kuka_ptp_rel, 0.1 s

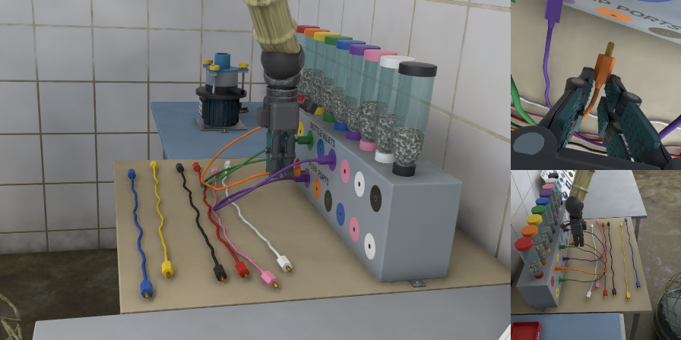R joints 110 21 27 91 -63 -37 53, 796 -197 98, 4 0 -100, -10 -99 0, 17. Torso joints 806. Base. Camera 327 -1335 503, 32 89 -32, 94 -32 5

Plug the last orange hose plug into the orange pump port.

PTP_REL {A1 -1.20, A2 0.28, A3 0.56, A4 -1.00, A5 -0.69, A6 -0.14, A7 -0.08}
GRIP(8.7)
SET_torso({t1 -0.9})
